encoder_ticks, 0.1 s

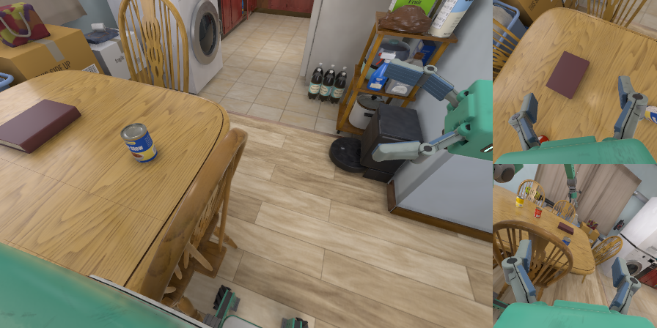R joints 140 37 30 129 71 -42 12, 390 -55 1142, 3 100 -7, 96 -1 28, 116. L joints 161 34 -56 81 27 -30 137, 380 867 1112, 47 37 -80, 63 -78 1, 116. Torso joints 303. Base. Head 20 50. Camera 115 29 1302, 60 22 -77, 34 -94 0
3637,2473,2388,3512,2861,1569,2189,116,3885,2432,1408,2966,2350,1704,3601,116,303,0,0,2048,2276,2618

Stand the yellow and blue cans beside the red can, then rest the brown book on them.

3637,2473,2387,3511,2860,1568,2190,116,3880,2444,1340,2970,2420,1705,3559,116,303,0,0,2048,2277,2617
